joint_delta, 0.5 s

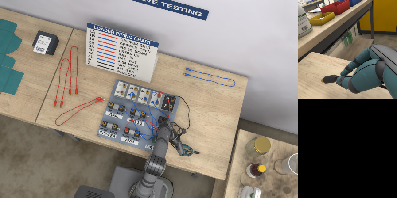R joints 13 25 11 114 -53 86 -142, 361 -199 53, 18 -80 -57, -98 -16 -9, 0, tips 14 32 104, 14 47 104, 6 37 56. Torso joints 495. Base. Camera 30 -19 1957, 28 7 -96, 29 -96 2

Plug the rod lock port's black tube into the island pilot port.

R519327503409655495554500t500505499i501495498m500501499 B500500500
